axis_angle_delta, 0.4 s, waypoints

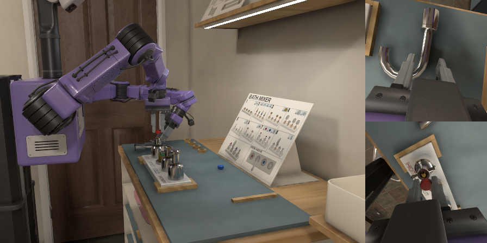R 405 87 147, 0 0 -100, 98 -18 0, 22. L 447 277 69, -58 -4 -81, -6 100 0, 44. Base. Camera 226 -1140 395, 22 96 -17, 98 -22 -1

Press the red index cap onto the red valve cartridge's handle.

right position: -0.3 0.8 -0.8; rotation: -0.14 -0.28 -0.95 0.5; gripper: 0.0
left position: 0.0 -0.1 0.0; rotation: 0.45 -0.63 0.64 0.3
base: 0.0 0.0 0.0
